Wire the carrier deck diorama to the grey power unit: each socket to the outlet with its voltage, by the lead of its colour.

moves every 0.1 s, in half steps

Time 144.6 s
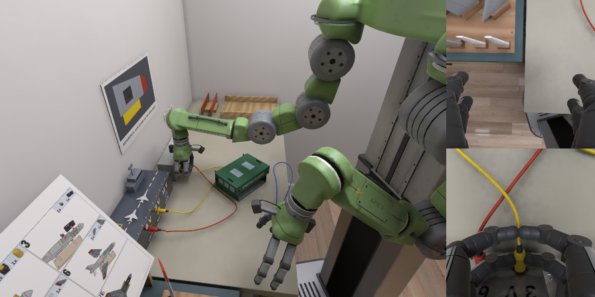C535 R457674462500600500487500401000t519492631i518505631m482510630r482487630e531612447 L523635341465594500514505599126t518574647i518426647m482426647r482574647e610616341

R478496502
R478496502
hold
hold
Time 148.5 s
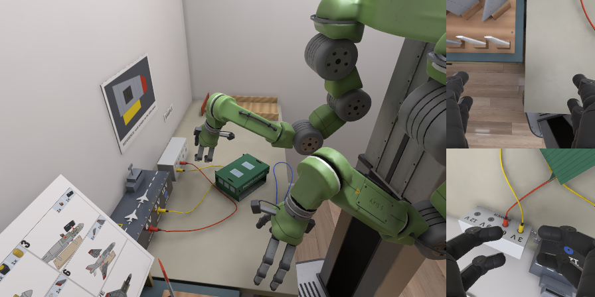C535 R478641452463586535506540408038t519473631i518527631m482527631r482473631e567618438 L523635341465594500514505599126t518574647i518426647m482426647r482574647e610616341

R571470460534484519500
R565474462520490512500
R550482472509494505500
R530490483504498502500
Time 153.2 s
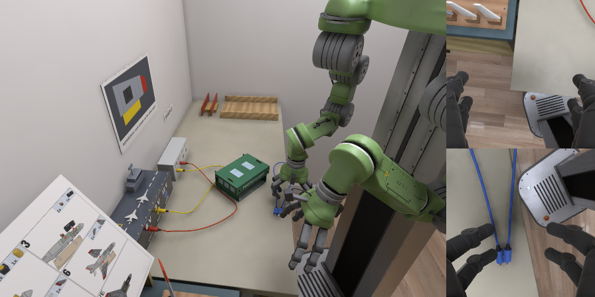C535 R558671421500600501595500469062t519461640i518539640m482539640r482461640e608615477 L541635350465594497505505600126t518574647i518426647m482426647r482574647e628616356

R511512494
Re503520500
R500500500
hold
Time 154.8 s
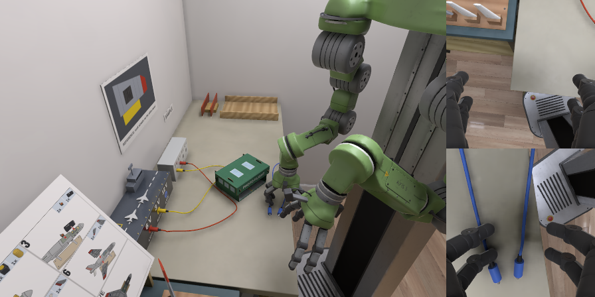C535 R551679422500600500595500469062t519461640i518539640m482539640r482461640e609621472 L541635350465594497505505600126t518574647i518426647m482426647r482574647e628616356

R465500495
R484498490500506500500
R506498485500510500500
R510500487498508501500
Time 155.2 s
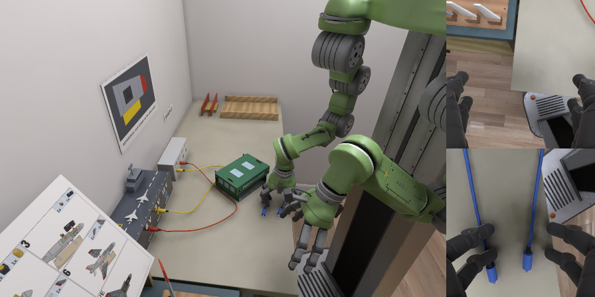C535 R548679420501600501594500466062t519461640i518539640m482539640r482461640e606622469 L541635350465594497505505600126t518574647i518426647m482426647r482574647e628616356

hold
hold
hold
hold
R502502493500502500500t500502497i500497496m500497496r500503496
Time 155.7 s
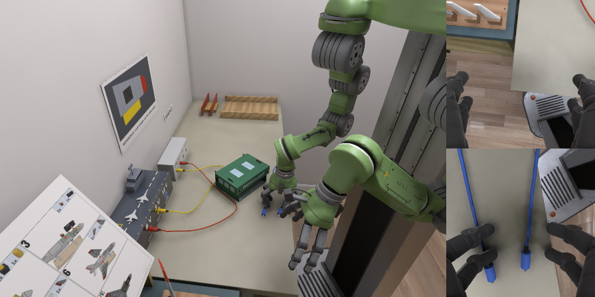C535 R549680419500600500593500464062t519461640i518539640m482539640r482461640e606622470 L541635350465594497505505600126t518574647i518426647m482426647r482574647e628616356

R504504486500504500500t500505492i500495493m500495493r500505493
R504506486500506500500t500504493m500495493
R502508490500506500500t500503496i500496494m500496494r500504494
R502508496500504500500t500501498i500496496m500495496r500504496
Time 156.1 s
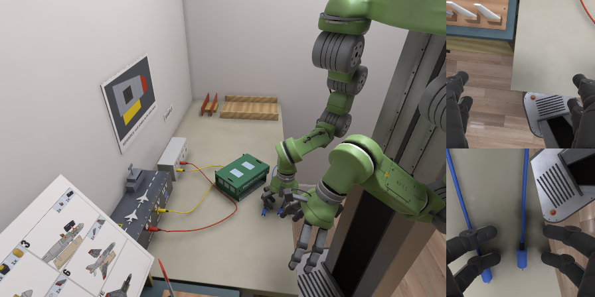C535 R549681416500600500592500460050t519466633i518532632m482532632r482467632e604622470 L541635350465594497505505600126t518574647i518426647m482426647r482574647e628616356

R502508499t500501499i500495498m500495498r500505498
Rt500502497i500496499r500504499
R500502500t500503498i500495500m500495500r500505500
Rt500504499i500495500m500495500r500505500
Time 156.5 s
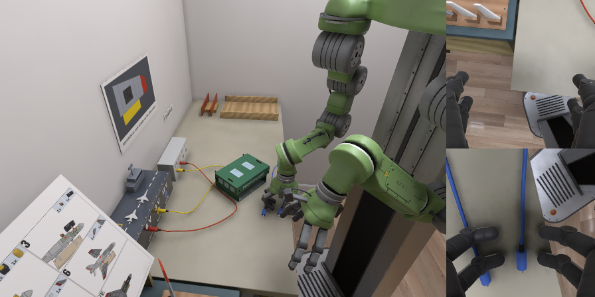C535 R549682416500600500592500460042t519469630i518527631m482527630r482473631e604623470 L541635350465594497505505600126t518574647i518426647m482426647r482574647e628616356

Rt500504500i500495500m500495500r500505500
Rt500505500i500495500m500495500r500505500
Rt500505500i500495500m500495500r500505500
Rt500504500i500495500m500495500r500505500
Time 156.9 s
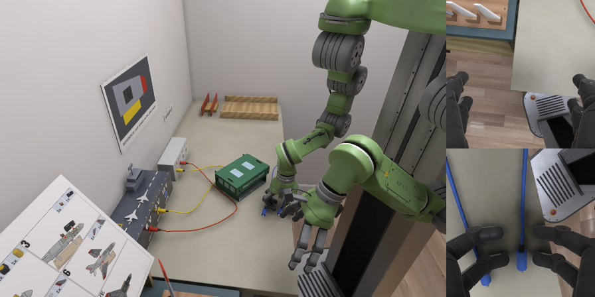C535 R549682416500600500592500460031t519475630i518521631m482521630r482479631e604623470 L541635350465594497505505600126t518574647i518426647m482426647r482574647e628616356

Rt500504500i500495500m500495500r500505500
Rt500504500i500495500m500495500r500505500
Rt500504500i500495500m500495500r500505500
Rt500504500i500495500m500495500r500505500
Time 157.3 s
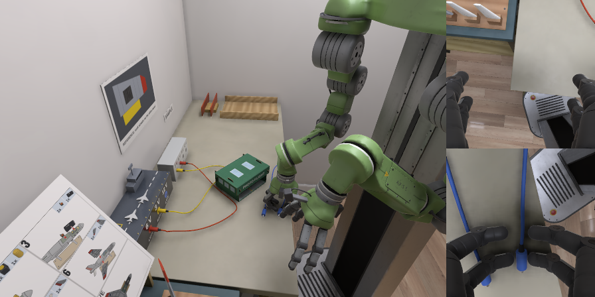C535 R549682416500600500592500460022t519479631i518516631m482516630r482484631e604623470 L541635350465594497505505600126t518574647i518426647m482426647r482574647e628616356

Rt500504500i500495500m500495500r500505500
Rt500505500i500495500m500495500r500505500
Rt500505500i500495500m500501500r500501500
Rt500505500i500495500m500501500r500500499
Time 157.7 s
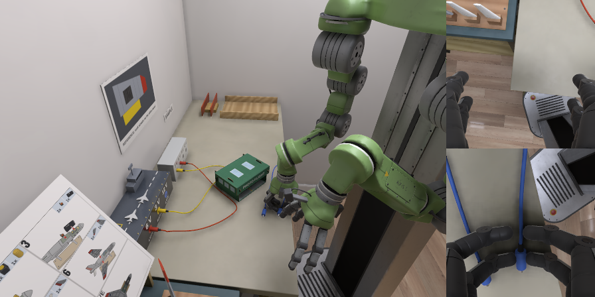C535 R549682416500600500592500460009t519485631i518510631m482514631r482487631e604623470 L541635350465594497505505600126t518574647i518426647m482426647r482574647e628616356

Rt500505500i500495500
Rt500505500i500495500
Rt500504500i500495500
Rt500504500i500494500
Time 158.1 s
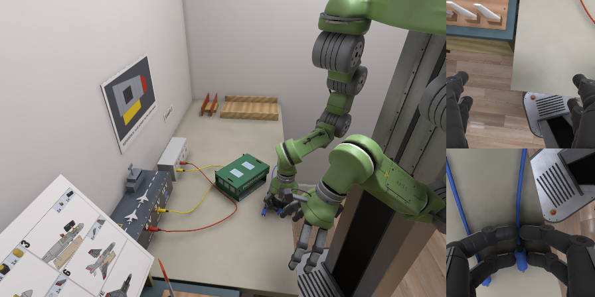C535 R549682416500600500592500460000t519490631i518506632m482514631r482486630e604623470 L541635350465594497505505600126t518574647i518426647m482426647r482574647e628616356

Rt500505499i500494499
Ri500498499
Rt500507494i500489492m500490494r500509495
Rt500513490i500479484m500480488r500519489
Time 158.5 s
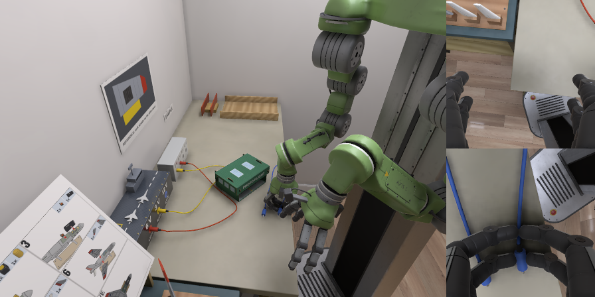C535 R549682416500600500592500460000t519491631i518505632m482512630r482488630e604623470 L541635350465594497505505600126t518574647i518426647m482426647r482574647e628616356

Rt500517486i500473477m500475482r500525483
hold
R496490498i500474479m500477484
R489478496e491504489
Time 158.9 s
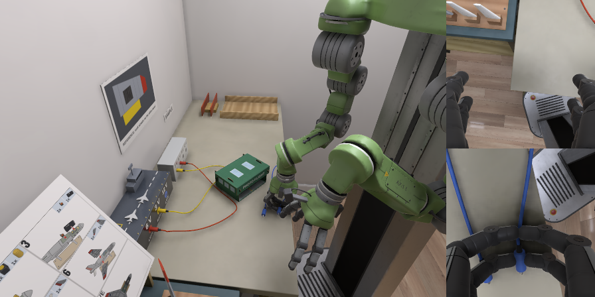C535 R549681416500600500592500460000t519492630i518504631m482511629r482487630e604623470 L541635350465594497505505600126t518574647i518426647m482426647r482574647e628616356

R480458491500500503500e486504483
R467436485498500507500e479500478
R456418481494500515500
R454410481493502524500
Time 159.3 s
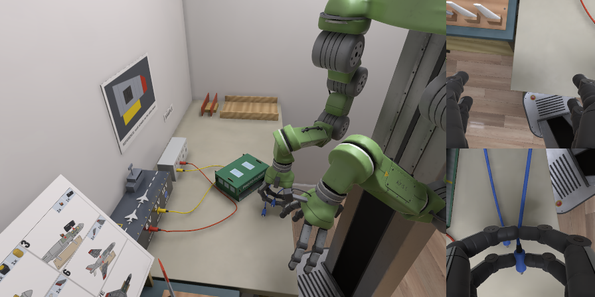C535 R541666413492600497591506460000t519492630i518504631m482511629r482487630e601623466 L541635350465594497505505600126t518574647i518426647m482426647r482574647e628616356

R452410482493502532500
R448410483491500536500
R445412486492500540500
R440416487494500543500
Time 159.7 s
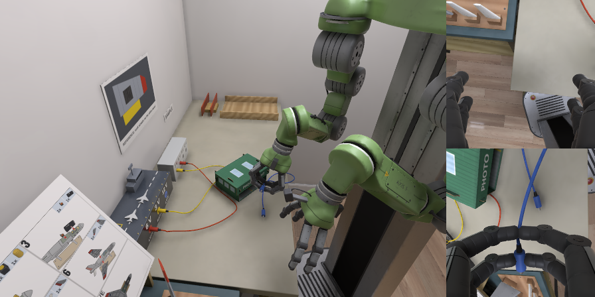C535 R528646409465593491586529458000t519492630i518504631m482511629r482487630e598622465 L541635350465594497505505600126t518574647i518426647m482426647r482574647e628616356

R436420491496502539500
R432420493498504535500
R429422496494516528500
R426424498487530519500e451502447
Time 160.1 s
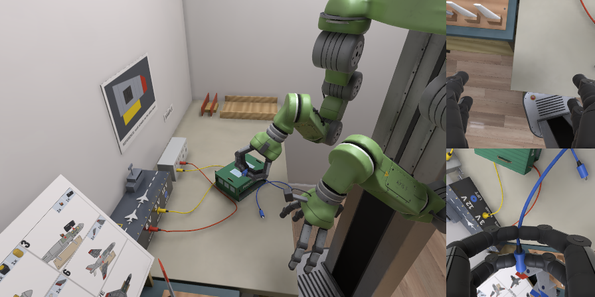C535 R513629408444582492574545450000t519492630i518504631m482511629r482487630e592624459 L541635350465594497505505600126t518574647i518426647m482426647r482574647e628616356

R422428502479542515500e443500440
R419432505470552514500
R414440506468556511500
R410446510467556507500
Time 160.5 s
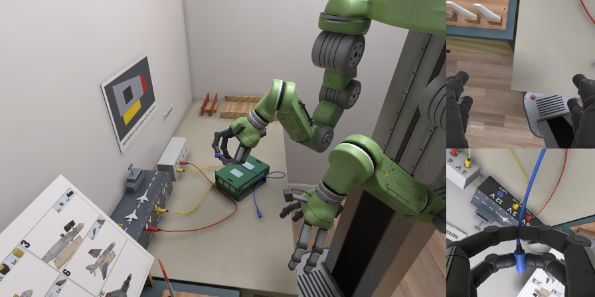C535 R494615409435576498545536418000t519492630i518504631m482511629r482487630e579622446 L541635350465594497505505600126t518574647i518426647m482426647r482574647e628616356

R405464513467556507500
R400488517467556507500
R407522519468554508500
R420554519468550508500
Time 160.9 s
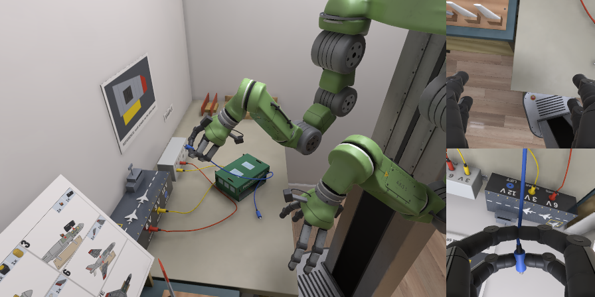C535 R473615413433574507506514401000t519492630i518504630m482511629r482487630e565619439 L541635350465594497505505600126t518574647i518426647m482426647r482574647e628616356

R441580520472542500500
R457594520478530489500
R471600518486518473500
R480602519491508458500
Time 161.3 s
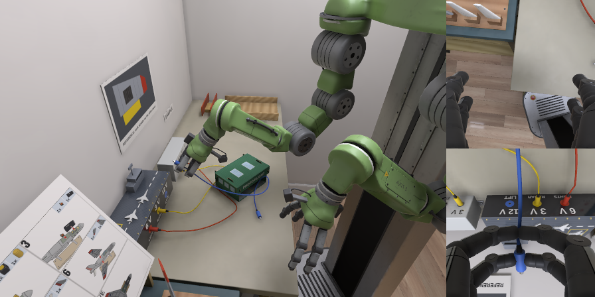C535 R464635417446584509486501401000t519492630i518504631m482511629r482487630e561620439 L541635350465594497505505600126t518574647i518426647m482426647r482574647e628616356

R482598520494502448500
R482598520492500447500
R482596520491498448500
R482592520489498449500e413470501
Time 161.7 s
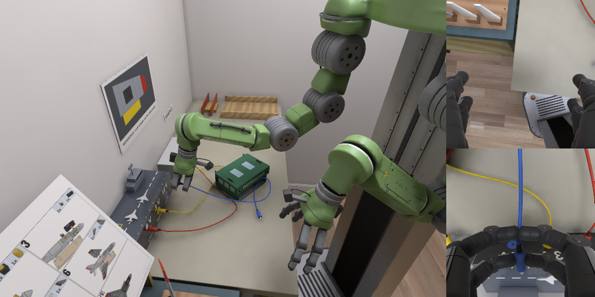C535 R460657421483598504487502401000t519492630i518504631m482511629r482487630e546614439 L541635350465594497505505600126t518574647i518426647m482426647r482574647e628616356

R482586520493500459500
R484582518494500474500
R489564512495500488500
R494540508
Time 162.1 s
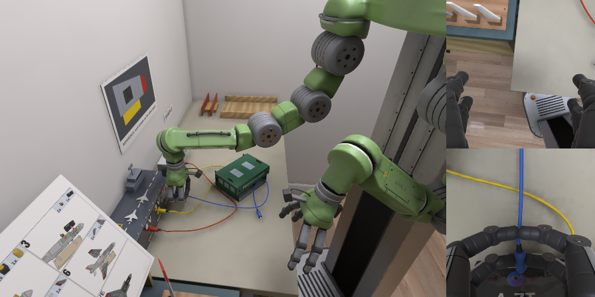C535 R457673424501600500487500401000t519492630i518504631m482511629r482487630e533610440 L541635350465594497505505600126t518574647i518426647m482426647r482574647e628617356

R500518503
R503506500501500502500
R503500500
hold
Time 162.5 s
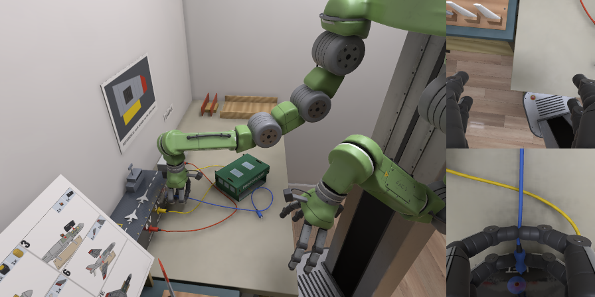C535 R457675424500600500487500401000t519492630i518504631m482511629r482487630e533611440 L541635350465594497505505600126t518574647i518426647m482426647r482574647e628617356

hold
hold
hold
R503496500
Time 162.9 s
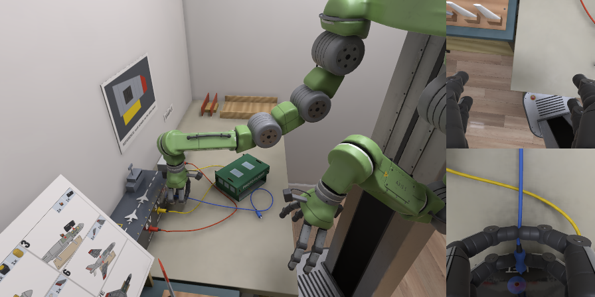C535 R457675424500600500487500401000t519492630i518504631m482511629r482487630e533611440 L541635350465594497505505600126t518574647i518426647m482426647r482574647e628617356

hold
hold
R501498502
hold
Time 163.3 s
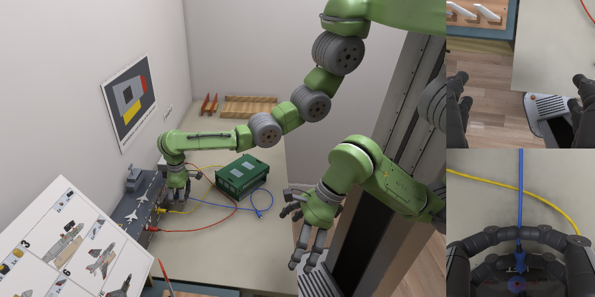C535 R457675424500600500487500401000t519492630i518504631m482511629r482487630e533611440 L541635350465594497505505600126t518574647i518426647m482426647r482574647e628617356

R500498503500502500500e496486501 Le503492500
R494496508500506500500e491482502
R490494510500508500500e488486505
R489498509e487492503
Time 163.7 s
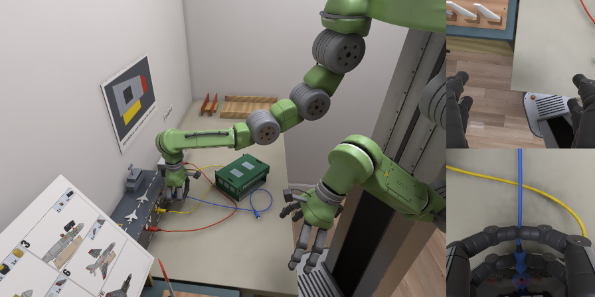C535 R456674426501600500483500402000t519492630i518504631m482511629r482487630e531608440 L541635350465594497505505600126t518574647i518426647m482426647r482574647e629616356

R485496504e486492501
R487498503
R487498503
R484496503
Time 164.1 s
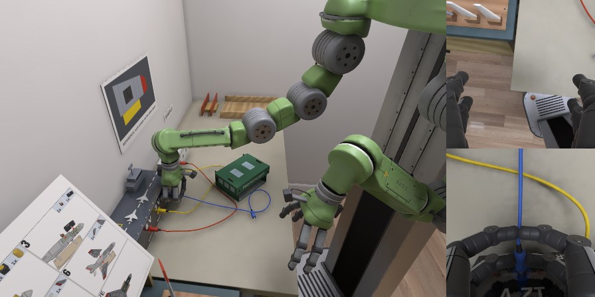C535 R452674426501600500483501402000t519492630i518504631m482511629r482488630e528606440 L541635350465594497505505600126t518574647i518426647m482426647r482574647e629616356

R483496501
R481496502
R480494504
R480496504
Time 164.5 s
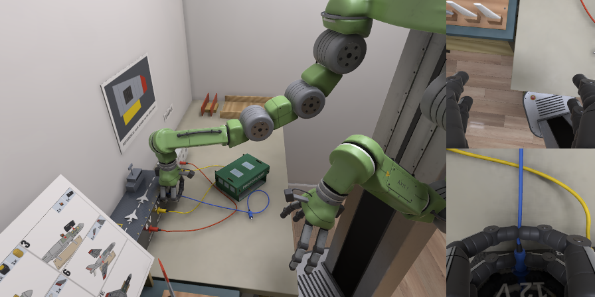C535 R451674426501600501483501401000t519492630i518504631m482511629r482488630e525604440 L541635350465594497505505600126t518574647i518426647m482426647r482574647e629616356

R480496504
R480496504
R483496504
R493498501
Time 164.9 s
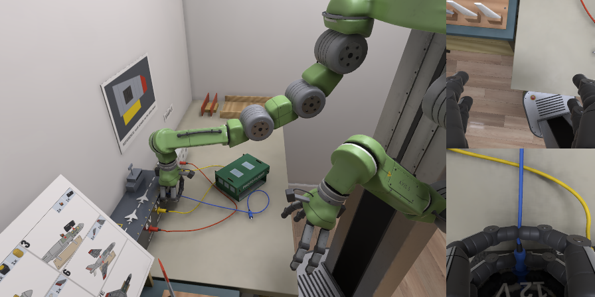C535 R451674426501600501483501401000t519492630i518504631m482511629r482488630e525604440 L542635349465594498505505600126t518574647i518426647m482426647r482574647e629616356

R500498500
R504500499
R506500501
hold
